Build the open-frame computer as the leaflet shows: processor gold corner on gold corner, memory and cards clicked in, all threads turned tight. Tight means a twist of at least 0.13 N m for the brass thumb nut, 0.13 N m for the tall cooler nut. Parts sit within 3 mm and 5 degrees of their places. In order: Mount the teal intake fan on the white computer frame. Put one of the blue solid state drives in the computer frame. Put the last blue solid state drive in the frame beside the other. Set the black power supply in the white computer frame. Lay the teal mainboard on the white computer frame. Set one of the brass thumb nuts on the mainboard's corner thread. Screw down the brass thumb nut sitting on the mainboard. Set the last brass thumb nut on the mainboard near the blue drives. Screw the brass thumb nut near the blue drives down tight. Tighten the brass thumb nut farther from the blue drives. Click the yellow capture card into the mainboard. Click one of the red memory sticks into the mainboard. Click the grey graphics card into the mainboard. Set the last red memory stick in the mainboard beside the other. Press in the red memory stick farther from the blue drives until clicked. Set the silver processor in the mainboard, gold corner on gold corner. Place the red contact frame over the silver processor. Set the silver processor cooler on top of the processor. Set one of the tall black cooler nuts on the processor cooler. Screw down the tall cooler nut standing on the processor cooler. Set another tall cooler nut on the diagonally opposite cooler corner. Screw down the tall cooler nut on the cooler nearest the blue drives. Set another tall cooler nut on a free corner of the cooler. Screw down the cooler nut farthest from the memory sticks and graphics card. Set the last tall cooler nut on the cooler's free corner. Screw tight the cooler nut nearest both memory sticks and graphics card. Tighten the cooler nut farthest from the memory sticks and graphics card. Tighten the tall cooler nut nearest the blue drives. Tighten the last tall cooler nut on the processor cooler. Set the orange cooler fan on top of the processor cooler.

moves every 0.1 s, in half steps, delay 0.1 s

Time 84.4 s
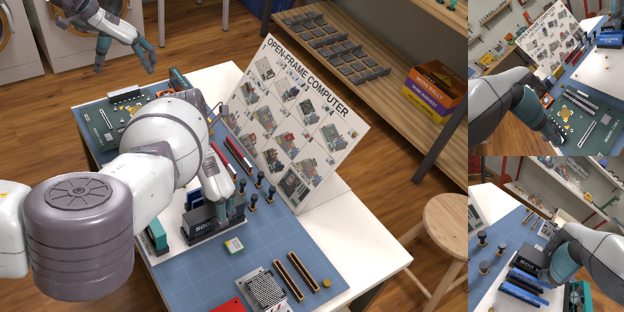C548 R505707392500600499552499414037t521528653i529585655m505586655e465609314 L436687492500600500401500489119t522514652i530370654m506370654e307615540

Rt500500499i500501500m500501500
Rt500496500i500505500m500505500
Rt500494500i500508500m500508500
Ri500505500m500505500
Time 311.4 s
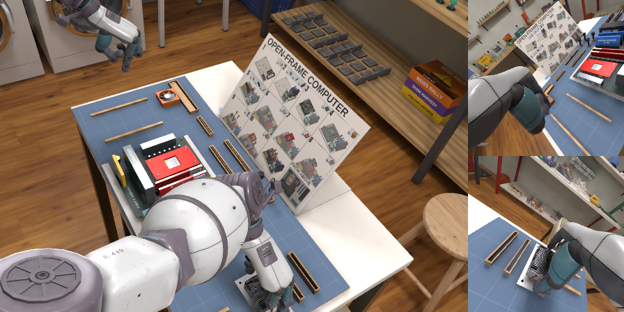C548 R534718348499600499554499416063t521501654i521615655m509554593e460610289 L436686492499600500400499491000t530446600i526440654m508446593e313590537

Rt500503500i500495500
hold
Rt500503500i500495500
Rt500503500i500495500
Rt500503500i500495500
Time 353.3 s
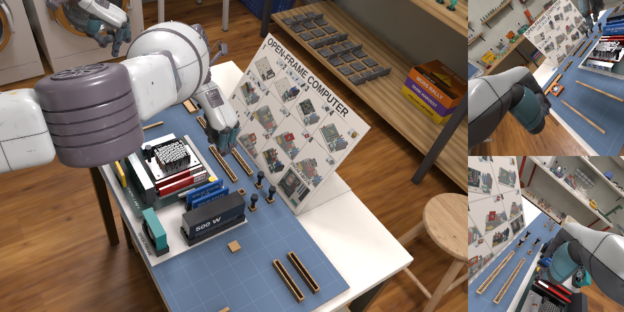C548 R512694430498600498562500422015t521533653i523583655m509554593e462598351 L426686509499600501400499490000t530446600i526440654m508446593e293603539

R611512480501480496500
R582526487503486495500
R546548493503492497500
R520562496501496498500
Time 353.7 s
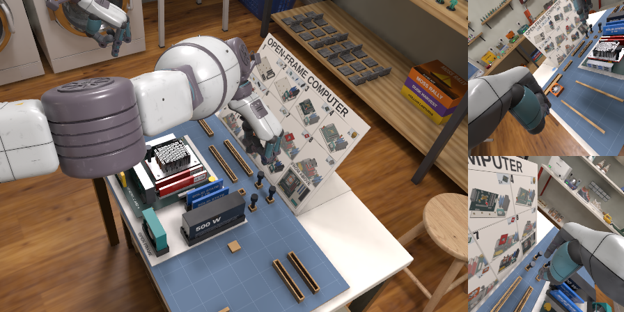C548 R531697427498600499571500430015t521533653i523583655m509554593e462602351 L426686509499600501400499490000t530446600i526440654m508446593e293603539

R504554501
R501536502
R500516500
hold
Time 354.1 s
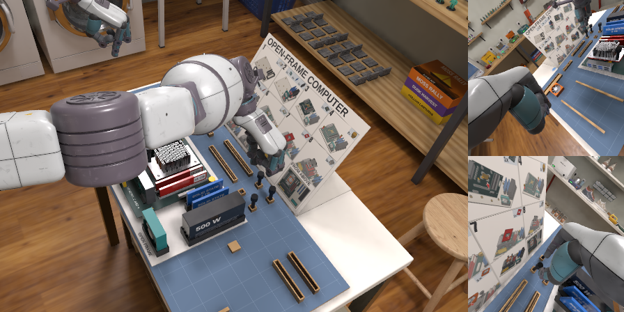C548 R534708427499600499572500431015t521533653i523583655m509554593e462609352 L426686509499600501400499490000t530446600i526440654m508446593e293603539

hold
hold
hold
R501514502
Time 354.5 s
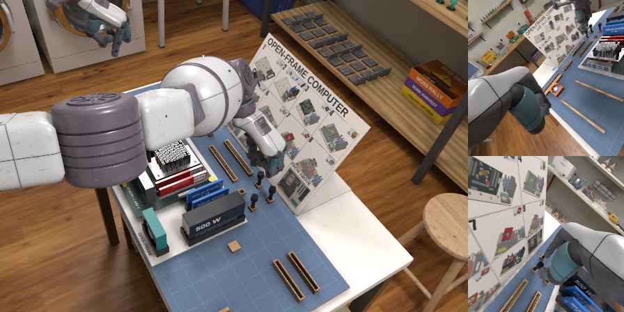C548 R534708426499600499572500431015t521533653i523583655m509554593e462609352 L426686509499600501400499490000t530446600i526440654m508446593e293603539

R501526502
R500532500
R500528500
R498518501
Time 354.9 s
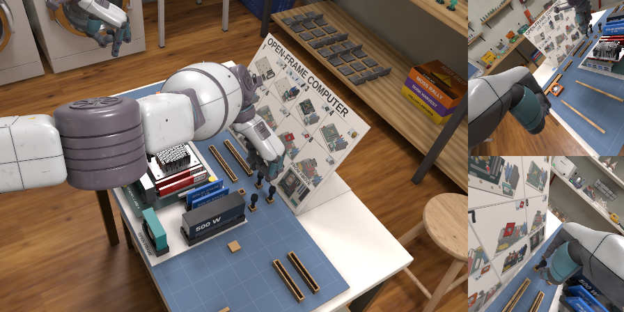C548 R534713427499600499572500431015t521533653i523583655m509554593e462613354 L426686509499600501400499490000t530446600i526440654m508446593e294603539

hold
hold
R500500500
Rt500501500i500499500
Rt500504500i501496500
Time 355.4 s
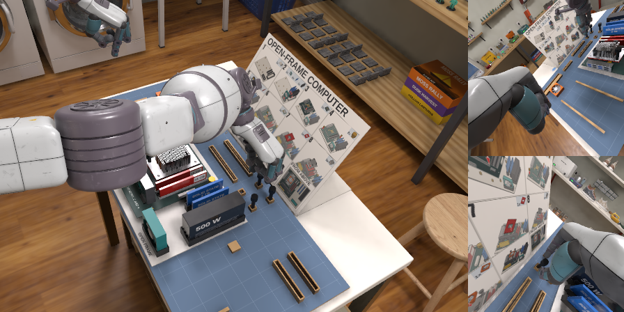C548 R534714427499600499572500431015t521533653i523583655m509554593e462613354 L426686509499600501400499490000t530446600i526440654m508446593e293603539

hold
Rt500504500i501496500
Rt500503500i500496500
Ri500496500
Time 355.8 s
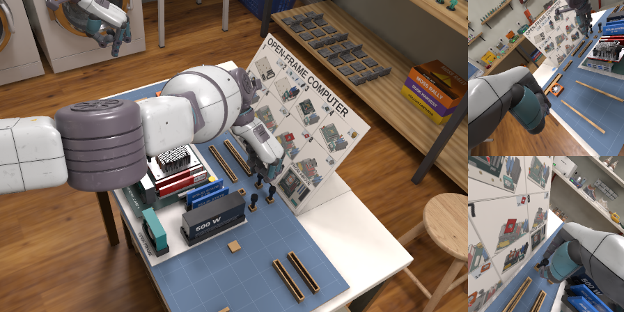C548 R534714427499600499572500431008t522537653i524578655m509554593e462613354 L426686509499600501400499490000t530446600i526440654m508446593e294603539

Rt500503500i500496500
Rt500503500i501496500
Rt500503500i501496500
Rt500501499i500498499
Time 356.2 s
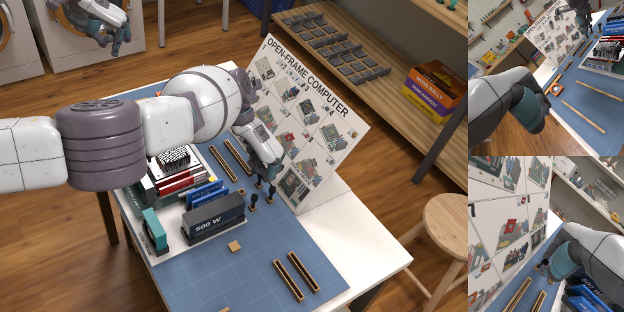C548 R534714427499600499572500431005t522539653i524575655m509554593e462613354 L426686509499600501400499490000t530446600i526440654m508446593e293603539

Rt500504499i500495498m500500497
Rt501508498i501492497m500499496
hold
Rt501508498m500500496
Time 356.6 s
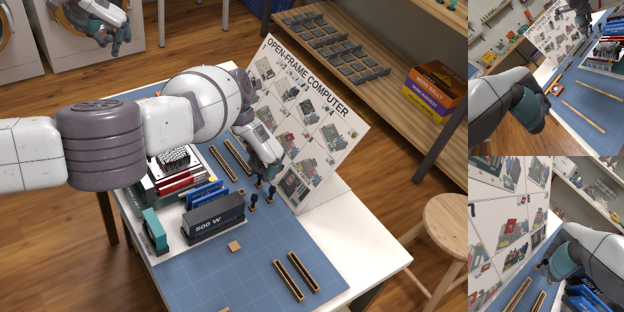C548 R534714427499600499572500431003t522540653i524574654m509554589e462613354 L426686509499600501400499490000t530446600i526440654m508446593e294603539

Ri501492498m500500496
Rm500500496
Rm500500496
R500498500
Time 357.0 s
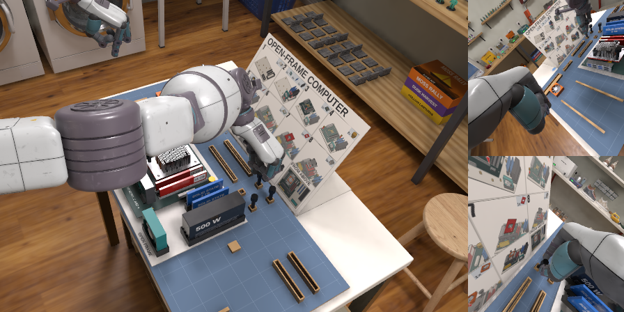C548 R534714427499600499572500431003t521540653i524573655m509554585e462613354 L426686509499600501400499490000t530446600i526440654m508446593e294603539

R500488500t501508498m500500496
R498474501
R490454503500498500500m500501497
R477442507500494500500
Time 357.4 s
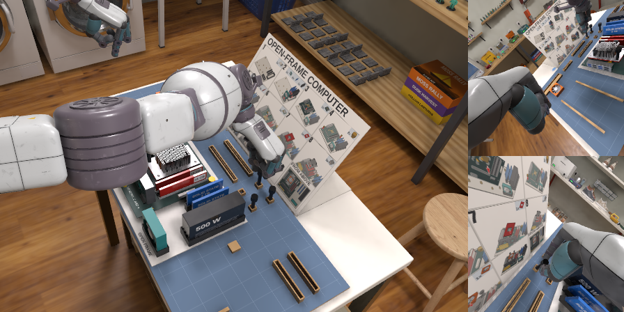C548 R533709427500600499573500431003t521540653i524573655m509554581e462610352 L426686509499600501400499490000t530446600i526440654m508446593e293603539

R450444515500488500500e502444477
R421458523500482500500m500501499
R397468532500478500500
R383470536501474502500
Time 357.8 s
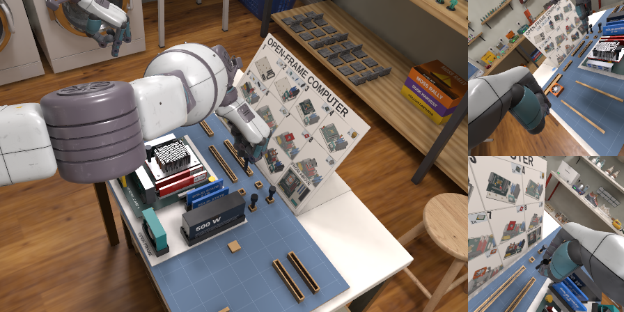C548 R518699431501600500580499440004t521540653i524573655m509556579e463599347 L426686509499600501400499491000t530446600i526440654m508446593e293603539

R383472534499474502500
R391476532499476502500
R412484526499480502500
R435496519501484502500
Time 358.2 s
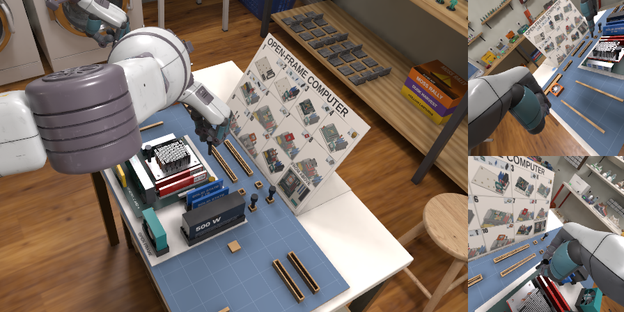C548 R495694437501600499590499455004t521540653i524573655m509556579e462591345 L426686509499600501400499491000t530446600i526440654m508446593e294603539

R462520513501490502500
R483542507
R495546504
R498534501e501516510
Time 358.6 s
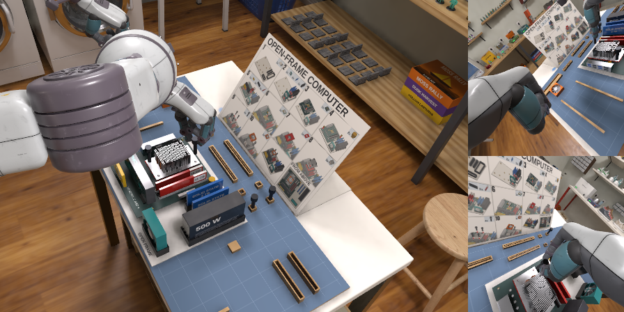C548 R490699439500600499591499460004t521540653i524573655m509556579e462593347 L426686509499600501400499491000t530446600i526440654m508446593e294603539

R500516500e499502504
hold
hold
hold
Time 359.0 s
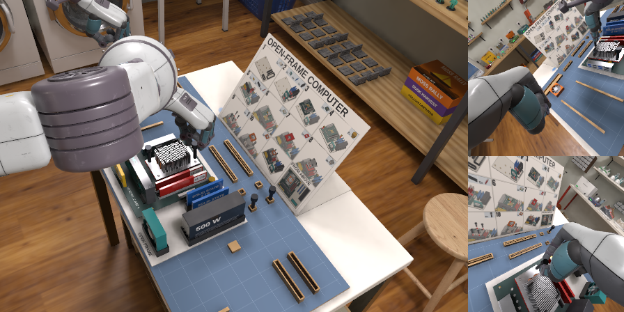C548 R490703439500600500591500459004t521540653i524573655m509556579e462595348 L426686509499600501400499490000t530446600i526440654m508446593e294603539

hold
R501502498498500501500
R503504495497500503500
hold
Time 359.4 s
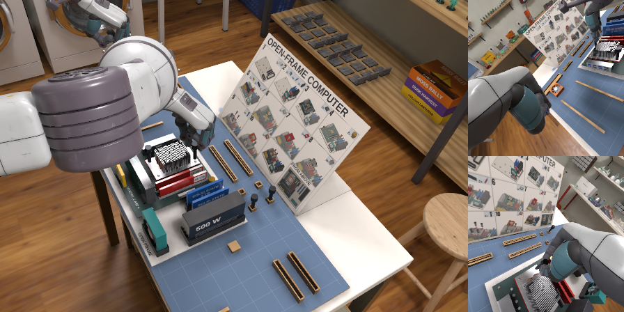C548 R490703438499600498591500459004t521540653i524573655m509556579e462595348 L426686509499600501400499490000t530446600i526440654m508446593e294603539

hold
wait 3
R500506500502498499500
R500512500
R500514500499502498500
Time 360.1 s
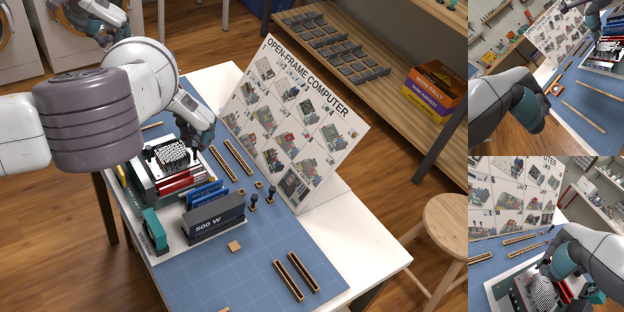C548 R490704438499600499592500460004t521540653i524573655m509556579e462596348 L426686509499600501400499490000t530446600i526440654m508446593e294603539

R502512499499508498500
R500508500500524500500
R499502498500540500500t503508498i501493498
R500502500500554500500
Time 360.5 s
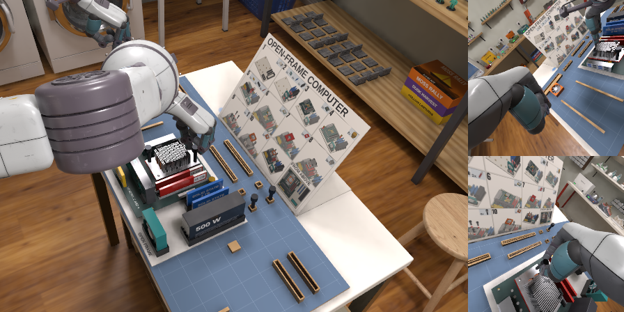C548 R490706438500600499588500453004t521540653i524573655m509556579e462598350 L426686509499600501400499490000t530446600i526440654m508446593e294603539

R498502501500564500500
R499502502498558501500
R501502502498546501500
R499498502498530501500
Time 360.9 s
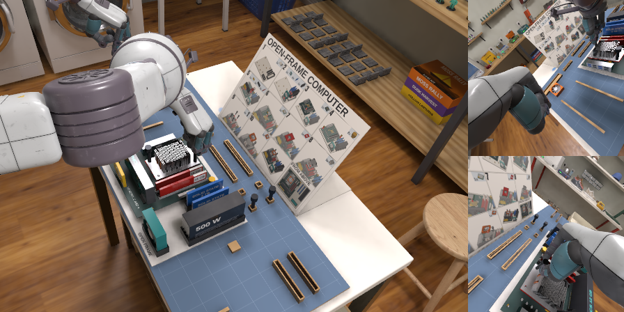C548 R490706438499600500559500419004t522540653i524573655m509556579e460604359 L426686509499600501400499490000t530446600i526440654m508446593e294603539

R500494500500516500500
R500494500500508500500
hold
hold
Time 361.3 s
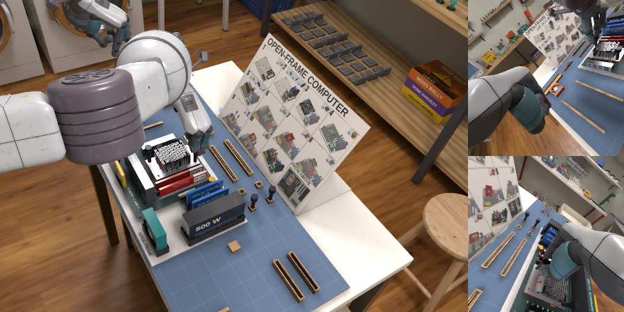C548 R490705438499600500549500413004t522540653i524573655m509556579e460605360 L426686509499600501400499490000t530446600i526440654m508446593e294603539

Rt501506498i501495498
Rt500502500i500498500
Rt500499500i500501500
hold
Rt500499500
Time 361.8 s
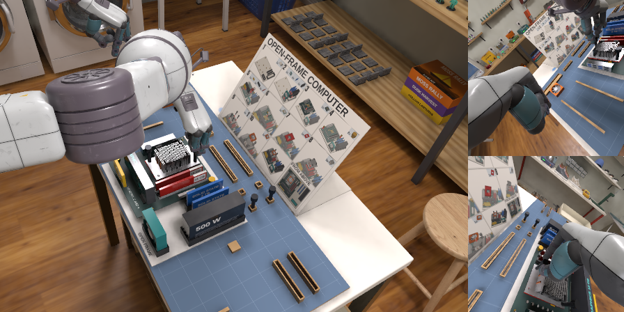C548 R490705438499600499549500413006t522539653i524575655m509556579e460605360 L426686509499600501400499490000t530446600i526440654m508446593e293603539

Rt500499500i500501500
Rt500498500
Ri500501500
Rt500499500i500501500m500500501
Rt500501500i500503500m500501504
R500500500500498500500m500499508
R501500502500496500500i499502500m500499505
